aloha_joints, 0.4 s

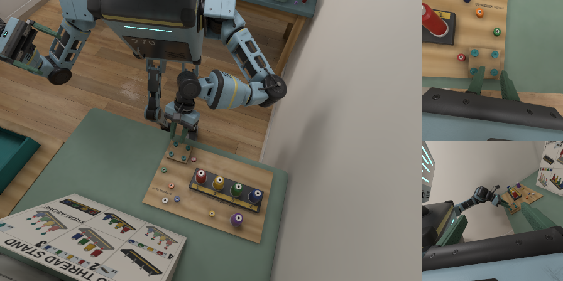R joints 55 33 27 131 -65 87 5, 381 -245 315, 26 96 -11, 89 -28 -36, 110. L joints 92 43 -63 128 -126 92 53, 490 140 78, 44 -17 -88, -36 -93 0, 32. Torso joints 357. Base. Camera 860 259 778, -47 1 -88, -9 99 6
[1.608, 0.744, -1.098, 2.232, -2.197, 1.597, 0.925, 0.29, 0.960, 0.579, 0.472, 2.281, -1.129, 1.525, 0.085, 1.00, 0.357, 0.000, 0.000, 0.000]

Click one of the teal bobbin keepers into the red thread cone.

[1.603, 0.731, -1.104, 2.234, -2.202, 1.603, 0.936, 0.29, 0.959, 0.578, 0.472, 2.281, -1.129, 1.525, 0.085, 1.00, 0.357, 0.000, 0.000, 0.000]
